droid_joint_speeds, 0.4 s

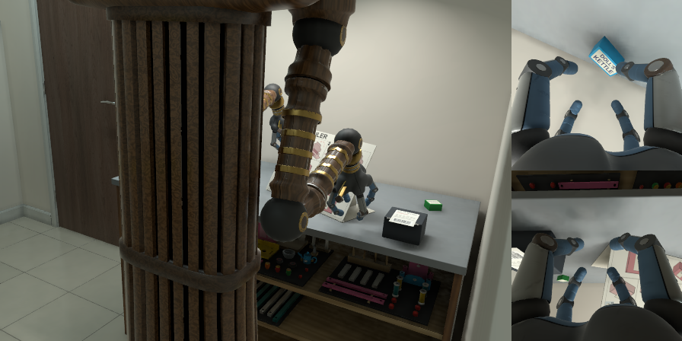R joints -5 -29 8 140 5 -83 -45, 433 -271 903, 46 0 -89, 63 70 33, 71, tips 0 -46 179, 45 0 179, 0 45 179, -45 0 179. L joints -6 40 12 65 4 -79 -30, 934 209 956, 44 -15 -89, -80 38 -46, 100, tips 0 60 179, 59 0 179, 0 -60 179, -60 0 179. Torso joints 479. Base. Camera -959 -662 1447, 84 47 -29, 50 -87 4

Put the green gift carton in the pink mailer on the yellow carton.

[0.00, 0.00, 0.00, 0.00, 0.00, 0.00, 0.00, 0.63, 0.000, 0.000, 0.000, 0.000, 0.000, 0.000, 0.000, 0.000, 0.000, 0.000, 0.000, 0.000, 0.03, 0.13, 0.00, -0.51, -0.04, 0.11, 0.08, 0.49, 0.000, 0.000, 0.000, 0.000, 0.000, 0.000, 0.000, 0.000, 0.000, 0.000, 0.000, 0.000, 0.000, 0.000, 0.000, 0.000]
